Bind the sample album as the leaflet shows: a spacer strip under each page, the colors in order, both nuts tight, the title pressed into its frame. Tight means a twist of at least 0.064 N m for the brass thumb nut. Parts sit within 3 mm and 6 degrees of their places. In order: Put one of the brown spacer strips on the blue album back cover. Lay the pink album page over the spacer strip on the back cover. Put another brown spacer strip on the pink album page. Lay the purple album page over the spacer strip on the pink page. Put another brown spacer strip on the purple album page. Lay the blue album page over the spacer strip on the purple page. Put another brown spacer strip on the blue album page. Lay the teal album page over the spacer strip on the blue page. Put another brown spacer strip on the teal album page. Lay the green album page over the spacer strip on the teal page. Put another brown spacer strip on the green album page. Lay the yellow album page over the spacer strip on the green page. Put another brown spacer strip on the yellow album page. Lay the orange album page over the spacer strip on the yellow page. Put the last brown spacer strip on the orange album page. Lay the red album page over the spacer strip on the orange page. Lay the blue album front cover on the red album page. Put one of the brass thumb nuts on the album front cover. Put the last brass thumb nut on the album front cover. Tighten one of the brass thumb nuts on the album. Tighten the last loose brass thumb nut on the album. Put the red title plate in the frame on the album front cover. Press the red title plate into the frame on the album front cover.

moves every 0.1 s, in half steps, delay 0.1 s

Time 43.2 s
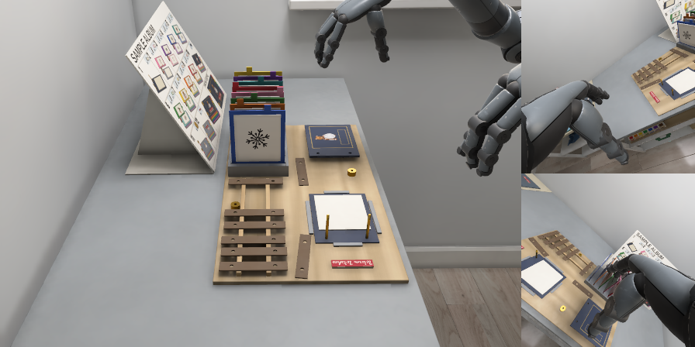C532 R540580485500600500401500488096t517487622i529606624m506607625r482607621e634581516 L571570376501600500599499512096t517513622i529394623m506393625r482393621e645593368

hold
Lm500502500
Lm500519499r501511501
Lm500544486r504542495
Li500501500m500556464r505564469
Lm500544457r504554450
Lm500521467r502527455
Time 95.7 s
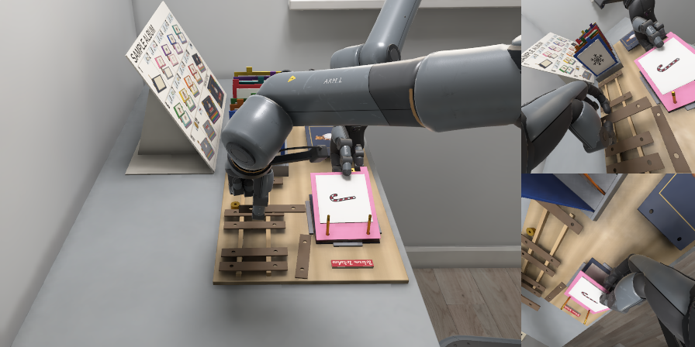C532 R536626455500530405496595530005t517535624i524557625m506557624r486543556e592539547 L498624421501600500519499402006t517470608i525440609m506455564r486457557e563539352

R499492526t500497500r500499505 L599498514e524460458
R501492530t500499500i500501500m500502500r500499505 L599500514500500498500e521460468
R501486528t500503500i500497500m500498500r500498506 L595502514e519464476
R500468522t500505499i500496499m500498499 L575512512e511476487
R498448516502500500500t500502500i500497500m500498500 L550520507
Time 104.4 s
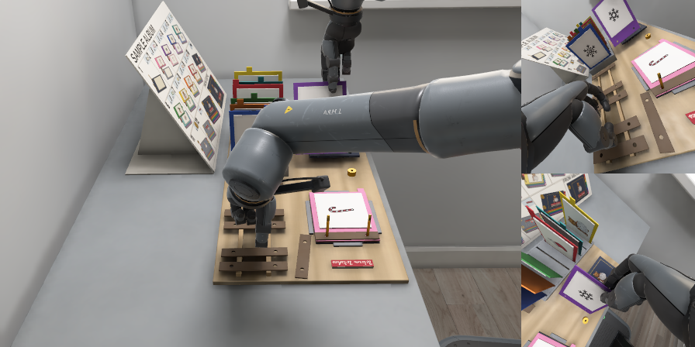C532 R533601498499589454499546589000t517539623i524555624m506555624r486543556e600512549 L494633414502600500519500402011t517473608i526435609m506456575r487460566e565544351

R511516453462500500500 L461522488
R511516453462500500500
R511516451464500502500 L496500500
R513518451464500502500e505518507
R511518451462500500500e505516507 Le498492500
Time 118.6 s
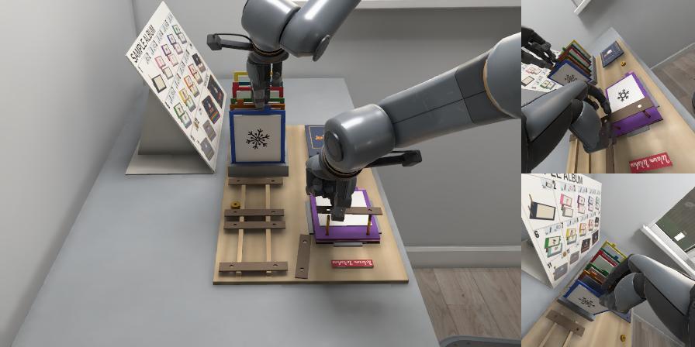C532 R496597475499600507500493600009t517534624i525559624m506560624r487540567e568521494 L527627423498600500519501402006t517471608i525441610m506455564r486457557e571525341

R500510502 L502504498500500502500
R500510502498500500500 L502504502
R500510502 L500504502
R500510502 L496502498t503488495i499512493
R500510500 L498502496
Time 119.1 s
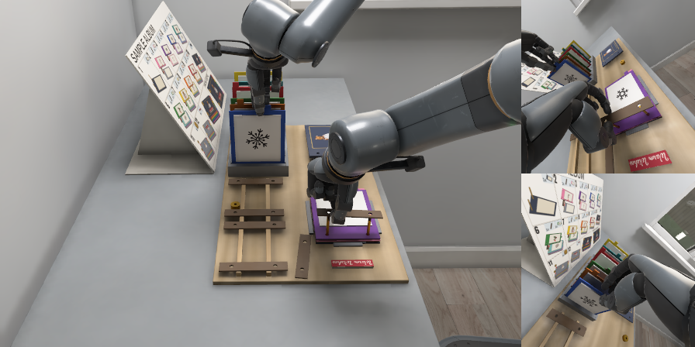C532 R495600476499600506500494600009t517534624i525559624m506560624r487540567e568523494 L527628423495600500519501402006t517471608i525441610m506455564r486457557e571526340

R500510500 L500502496
R500510500 L502502498
R502510502 L504500500
R502508502 L504500502
R500506502e499500494 L502502502
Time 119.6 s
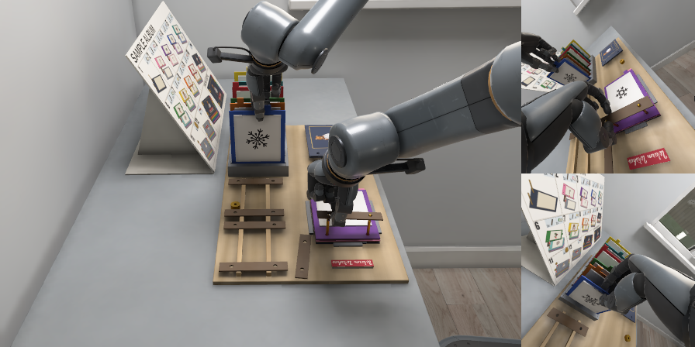C532 R495603476499600506500494600009t517534624i525559624m506560624r487540567e568525494 L527629422495600500519501402006t517471608i525441610m506455564r486457557e571526340

R500506500 L500502504
R500506498 L498502502
R500506500
R500506502t500504500i500497500m500497500 L498502500
Rt500505500i500496500m500496500 L498502498
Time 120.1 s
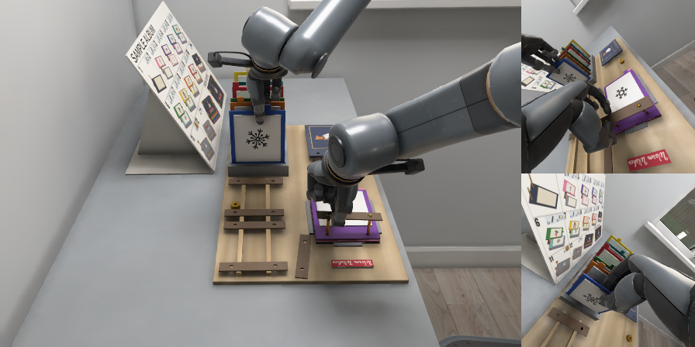C532 R495605476499600506500494600009t517534624i525559624m506560624r487540567e568525493 L527629423495600500519501402006t517471608i525441610m506455564r486457557e571526340

Rt500505500 L500502496
Rt500505500i500496500m500496500 L502500496
Rt500500499i500501500m500498500 L504500498
Rt501506498i500498499m500498499 L504502500
Rt502513495i500495498m500496497r500500497 L500504502
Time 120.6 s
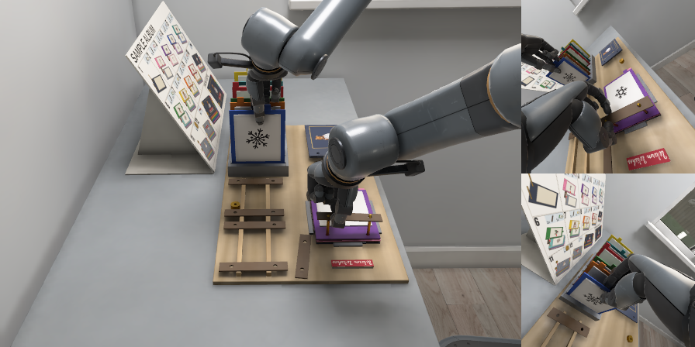C532 R495605476499600506500494600002t517537624i524556625m506556625r487540567e568526493 L527629422495600500519501402006t517471608i525441610m506455564r486457557e571526340

Rt502520493i499491497m500493496 L498506500500500496500
Rt502518493r500500497 L498506500501500492500e491498513
Rr500500497 L498508502499500490500e493504509
Rm500492496r500500497 L498508502499500492500e495510506
Ri499491496
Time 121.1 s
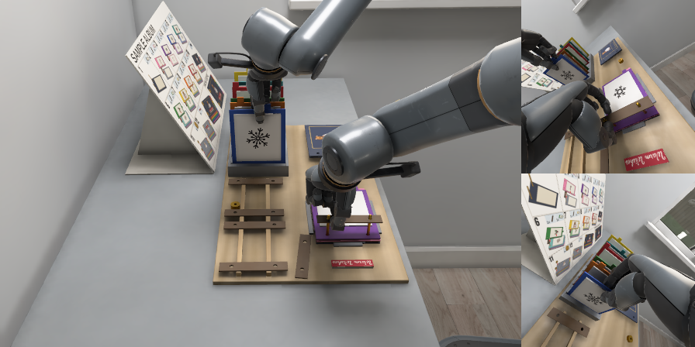C532 R495605476499600506500494600000t517540623i524556625m506556624r487540563e568526493 L527631423500600500519500402006t517471608i525441610m506455564r486457557e570527342

Rt502516494r500500497
hold
L502500500
R502492500r500501498 Lt502492497i500508496
R502470498 Lt501498499i500502499
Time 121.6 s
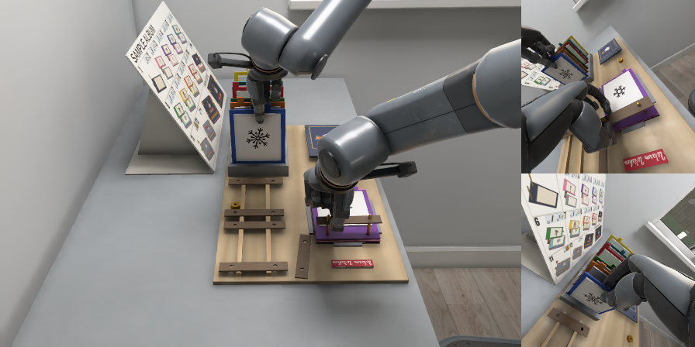C532 R495605476499600506500494600000t517540623i524556624m506556624r487540559e568526493 L527632423502600500519500402006t517471608i525441610m506455564r486457557e569528342

R506452499 Lt500501500i500499500
R522450500r500501499 Lt500502500i500498500
R544458500e511448533 L500498500t500503500i500497500
R576476502e518442546 L500494500t500505500i501493500m500501503r500501503
R599494500e525444555 L502488500t500502500m500500506r500501505
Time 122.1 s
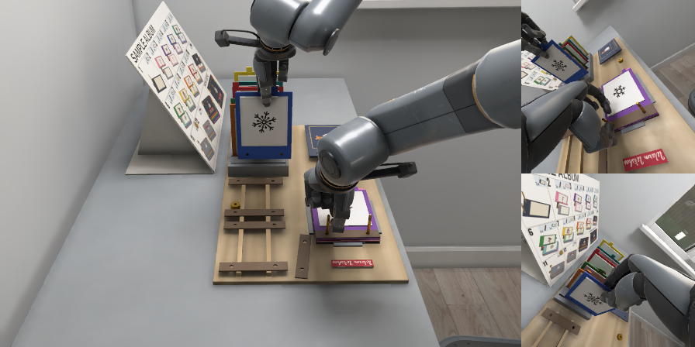C532 R500595476499600506499494600000t517540623i524556624m506556624r487542557e570517499 L527632422502600500519500402009t517473608i525440610m506455564r486457557e569528342

R608502501496500498500 L502482500t500499500m500500506r500501505
R599504500488500499500 L494480497m500500506r500501505
R567508497476500498500 L477480490i500500499m500501505r500501505
R535514495468502497500 L456486479m500501504r500501504
R517518496462502498500 L431502467m500500503
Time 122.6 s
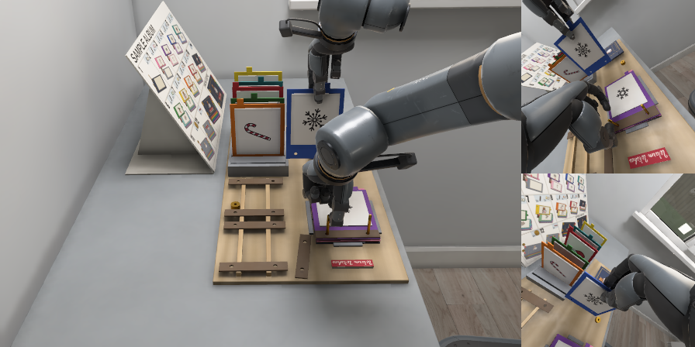C532 R524595475498600497499503600000t517540623i524556624m506556624r487542557e576506514 L525627422502600500519500402012t517473608i526434609m506456572r487459564e570527341

R509516495462500498500 L414516459
R507514495462500498500 L406522454m500500501
R509514495462500500500e527510551 L404522454e481548532
R511516495462500500500 L406522454e478548544
R511516495462500500500 L414520457e477546552
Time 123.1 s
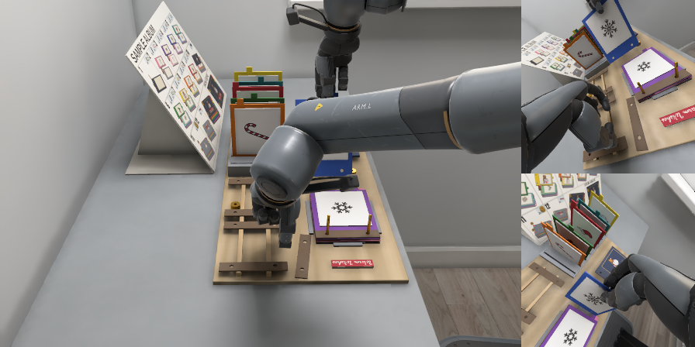C532 R528599473499593463499537593000t517540623i524556624m506556624r487542557e583509530 L503631410502600500519500402011t517473608i526434609m506456575r487459566e568539345

R510516497462500500500 L433524465498498502500
R509516495462500500500 L452524477
R511516495464500500500 L477516488
R511516495462500500500
R511516493462500500500
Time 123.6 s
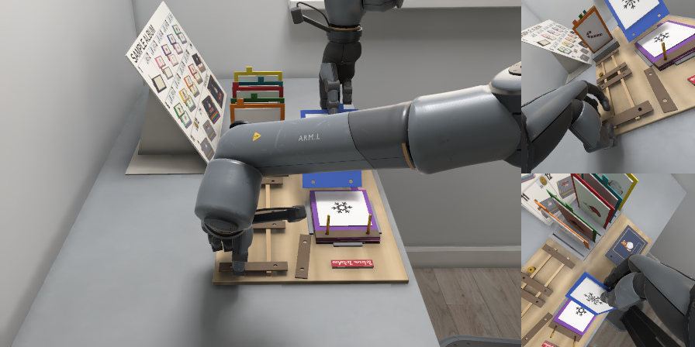C532 R530603470500574433499567574000t517540623i524556624m506556624r487542557e591515542 L487637403502600500519500402011t517473608i526434609m506456575r487459566e563549356

R511518493462500500500
R511518493462500500500
R509520493462500500500
R509522491464500500500
R509524487466500501500e509532511
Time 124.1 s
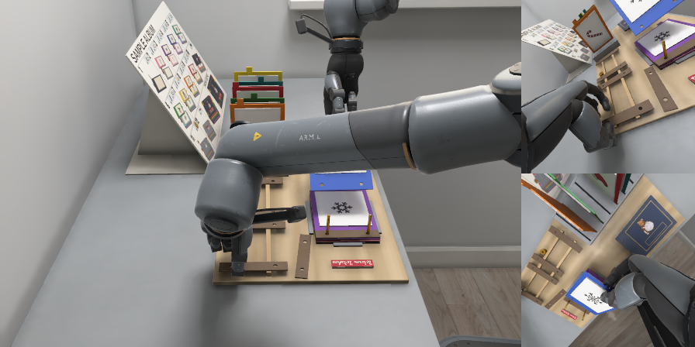C532 R533607467500546411500589546000t517540623i524556624m506556624r487542557e597523550 L487637403501600500519499402011t517473608i526434609m506456575r487459566e563549356

R508528481472502499500
R505532472482502500500
R502532464492500501500
R501528468
R502516482
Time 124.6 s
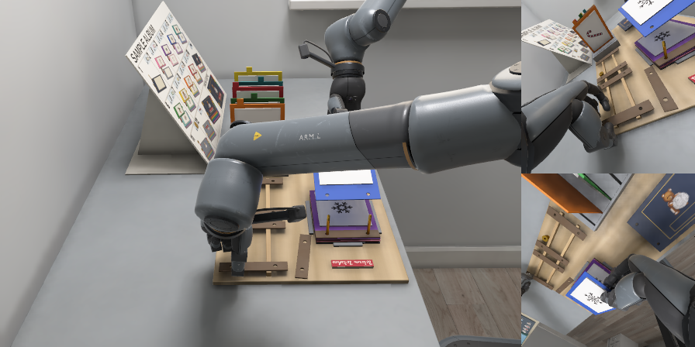C532 R535614460500526403500597526000t517540623i524556624m506556624r487542557e596532550 L487637403501600500519499402011t517473608i526434609m506456575r487459566e563549356

R501504494
R500498500500500500500
hold
hold
hold
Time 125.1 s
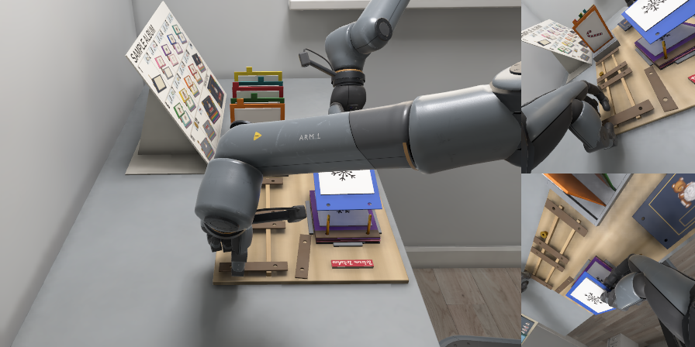C532 R535616458500526403500597526000t517540623i524556624m506556624r487542557e595533549 L487637403501600500519499402011t517473608i526434609m506456575r487459566e563549356

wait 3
L500500500
R500500500 L500504500
R500500498 L500508500
R501500494 L500512500
R501502492 L500510500500498500500
R501502490
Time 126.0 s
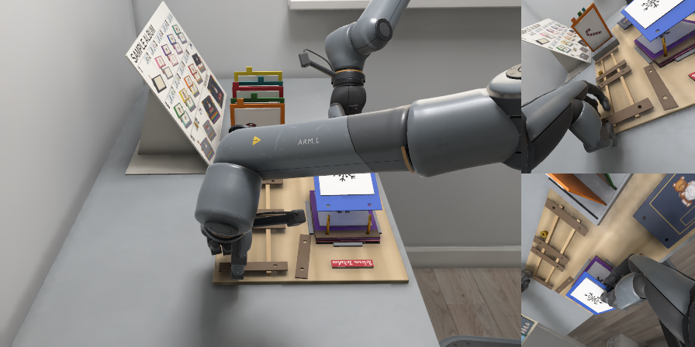C532 R535616457500526403500597526000t517540623i524556624m506556624r487542557e594533549 L487639403501600500520499402011t517473608i526434609m506456575r487459566e563550357

R499502490
R499500490
R501502490
R501502490
R501502492
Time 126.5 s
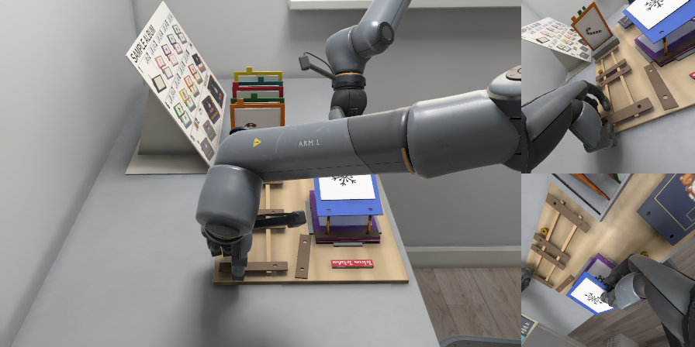C532 R535617454500526403500597526000t517540623i524556624m506556624r487542557e593533547 L487639402501600500520499402011t517473608i526434609m506456575r487459566e563550357

R500504496
R500506498
R500506500
R502504500
R502502500
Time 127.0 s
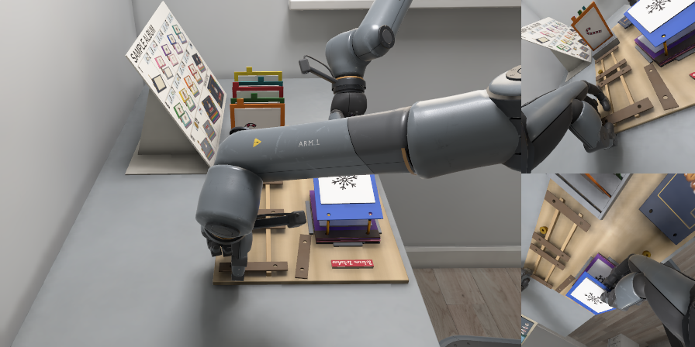C532 R535618454500526403500597526000t517540623i524556624m506556624r487542557e592534547 L487639402501600500520499402011t517473608i526434609m506456575r487459566e563550357

R502502500
R502502500
hold
R500502500
R498502500
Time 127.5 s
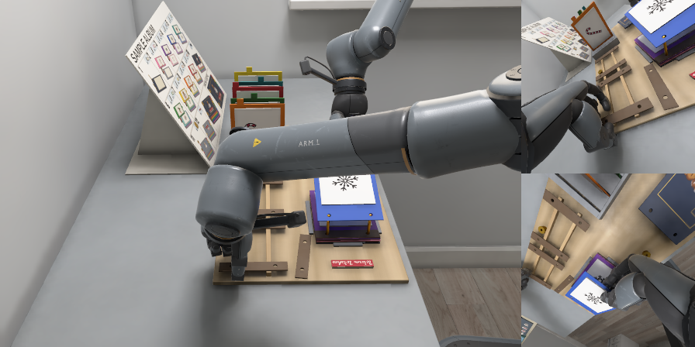C532 R535619454500526403500597526000t517540623i524556624m506556624r487542557e592534547 L487639402501600500520499402011t517473608i526434609m506456575r487459566e563550357

R498502500
R500502502
R502504500
R502504500 L502500500
R500504498 L502504500
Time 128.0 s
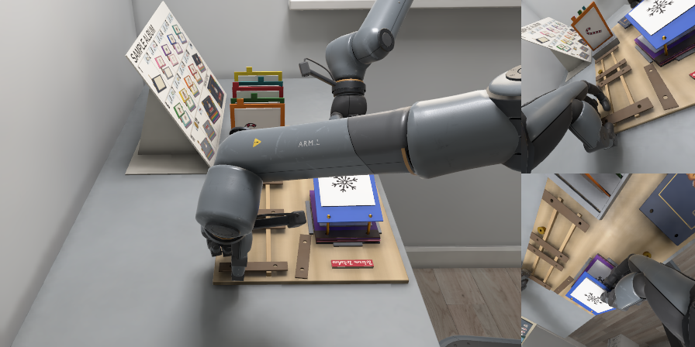C532 R535620454500526403500597526000t517540623i524556624m506556624r487542557e592535546 L487639402501600500520499402011t517473608i526434609m506456575r487459566e563550357

R498504498t503515494i499490496r500501499 L500506500
L500504500
L500502500
L500502500
L500502500
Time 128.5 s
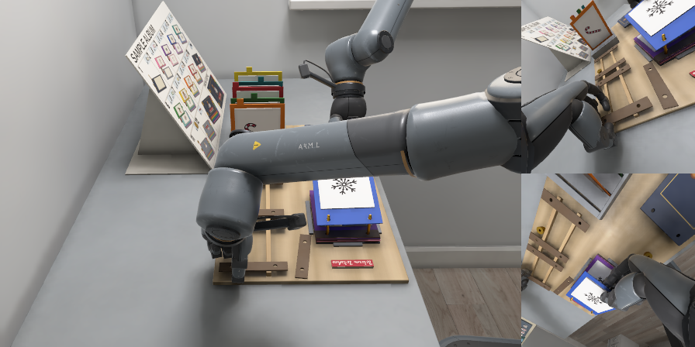C532 R535620453500526403500597526000t517540623i524556624m506555624r486543556e592536546 L487640403501600500520499402011t517473608i526434609m506456575r487459566e563551357

L500502500
L500504500
hold
L502502500
Li500500501
L500504498
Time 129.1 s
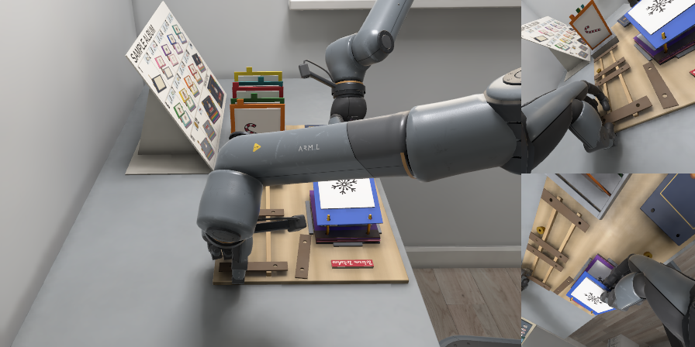C532 R535620453500526403500597526000t517540623i524556624m506555624r486543556e592536546 L487641403501600500520499402011t517473608i526434608m506456575r487459566e563552358

hold
L500500500
hold
hold
hold
hold
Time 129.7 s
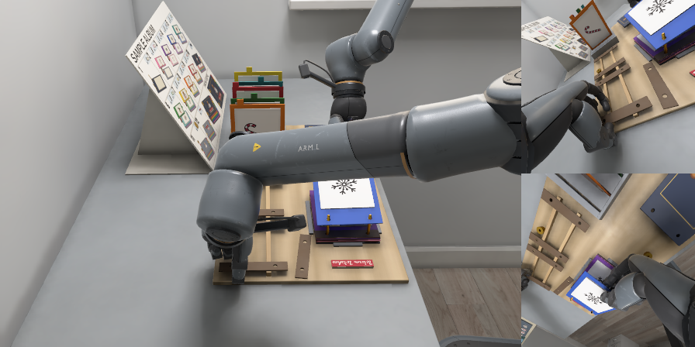C532 R535620453500526403500597526000t517540623i524556624m506555624r486543556e592536546 L487640403501600500520499402011t517473608i526435609m506456575r487459566e563552358

hold
hold
hold
Li500499501
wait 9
Lt500495500i499505500
hold
L500502498t500500499
Li500505500
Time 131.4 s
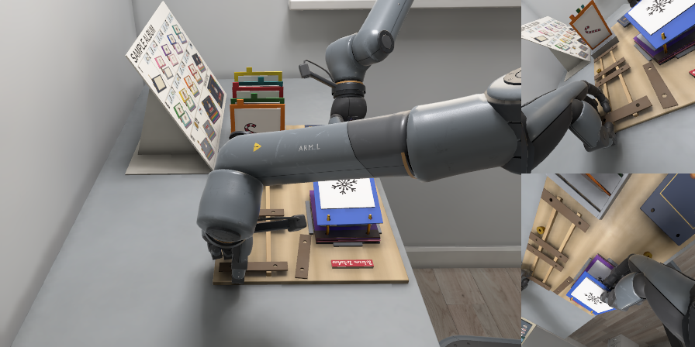C532 R535620453500526403500597526000t517540623i524556624m506555624r486543556e592536546 L487640402501600500520499402007t517471609i525439609m506456575r487459566e563552358

Li500505500
hold
Li500501500
Lt501497499i500501499m500500499
Lt501495499i500503498m500500497r500500497
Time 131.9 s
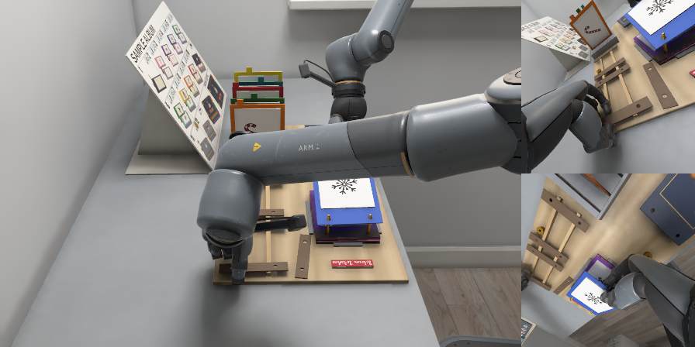C532 R535620453500526403500597526000t517540623i524556624m506555624r486543556e592536546 L487640403501600500520499402007t517473607i525442609m506456575r487459566e563552358

hold
Lm500500497
Lm500500497r500500497
Lm500500497
hold
Rt501515494m500493497 Lm500500497r500500497
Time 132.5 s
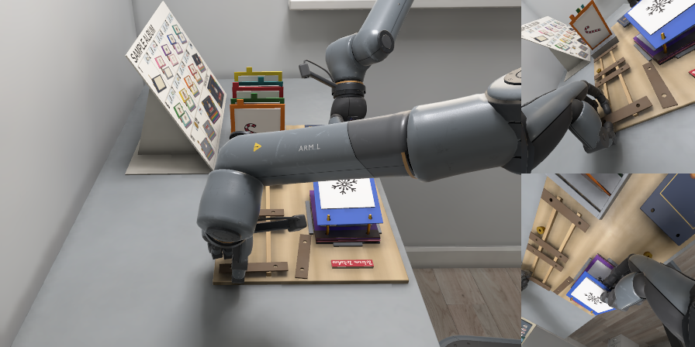C532 R535620453500526403500597526000t517540623i524556624m506555624r486543556e592536546 L487640402501600500520499402006t517471608i525441609m506456570r487459561e563552358

hold
hold
Lm500500497r500499498
R500504500 Lt501495498i500506497
R500512500 L500498500t501492497i499510495m500499498
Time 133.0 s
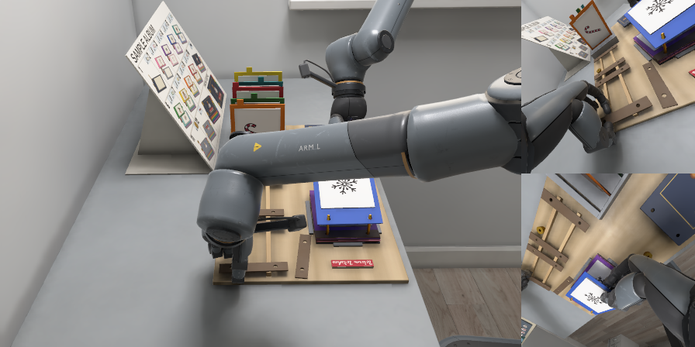C532 R535620453500526403500597526000t517540623i524555624m506555624r486543556e592536546 L487640402501600500520499402006t517471608i525441609m506456566r487459558e563552358

R500522500 L500492500t501490496i499511494m500499499r500499499
R500524498 L500484502m500499499
R500522498t501510497i499493498m500495498 L500474500t502488495i499512494
Rt500502499i500498499m500499499 L500456498m500500499
R500502500t500499500i500501500m500501500 L506442503
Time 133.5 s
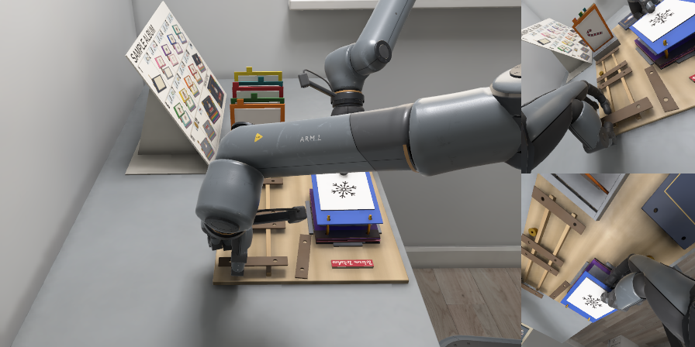C532 R535626454500526403500597526000t516540623i524556624m506556624r486543556e591539545 L487636403501600499520499402006t516471608i525442610m506455564r486457557e563550356

R500498500t500498500i500501500 L524438517
R502498502t500498500i500502500m500502500 L552450527e517448453
R500498502t500498500i500503500m500502500 L574470540e521452454
R499498508t500494500i500505500m500505500r500499503 L590490547502502498500e520458464
R500494518r500499505 L593500552
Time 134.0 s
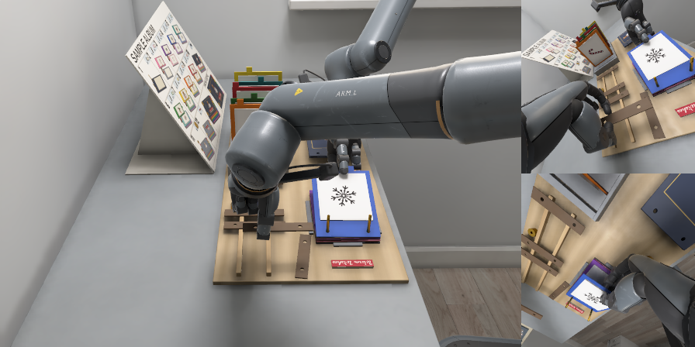C532 R535625454500526403500597526006t516537623i525559624m506559624r486543556e591539546 L499624409501600499520499402006t516471608i525442610m506455564r486457557e567538345

R501492528r500499505 L593500554
R501494530t501498500r500499505 L593502552
R499484528t501500500r500498506 L586502547e504464498
R500464520t501506499i500498499m500498499 L567512537e497472508
R498444518504500500500t501512497i500495498m500495498r500500501 L546518525
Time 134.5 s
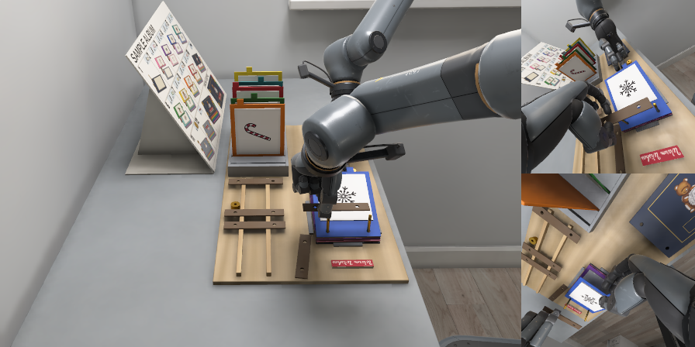C532 R535622461500526403500597526014t517532623i525562624m506563624r487540565e595537549 L523624423502600500520500402006t516471608i525442610m506455564r486457557e571528341

R492432523516500500500t502517495i499492498m500492497r500500497 L523512512
R489438529528500499500t501514495r500500497
R487450531534498499500t499492503i500503502m500501502r500500502
R487464533536498500500t499492503i500504501m500504502r500500503
R485470533536500500500t499489503i500503501m500504502r500500503e488458483
